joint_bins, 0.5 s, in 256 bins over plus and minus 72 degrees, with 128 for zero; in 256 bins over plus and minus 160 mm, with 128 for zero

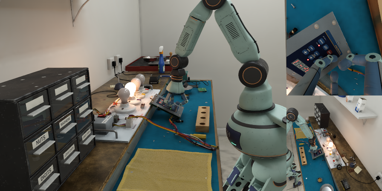R joints 35 16 132 19 19 -150, 305 -214 921, 13 -5 -99, -13 99 -6, 10, tips 0 2 146, 16 9 109, -16 9 109. Torso joints 286. Base. Camera 624 1166 1385, -11 -96 -27, -99 13 -4

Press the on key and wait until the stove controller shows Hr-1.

128 122 127 123 134 133 17 128 127 128 128 128 128 128 128 128 128 128 128 128
